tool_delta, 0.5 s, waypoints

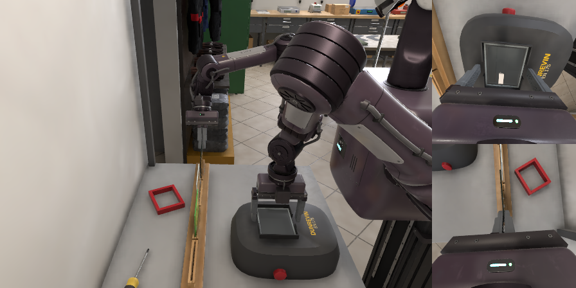R -42 537 945, 0 85 -53, -100 1 1, 2. L 165 559 614, 0 100 -1, 100 0 -1, 104. Base. Camera 666, 1 49 87, 100 -1 0

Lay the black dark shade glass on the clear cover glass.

R560499479509504509498 L499470450520499507500 B500500500
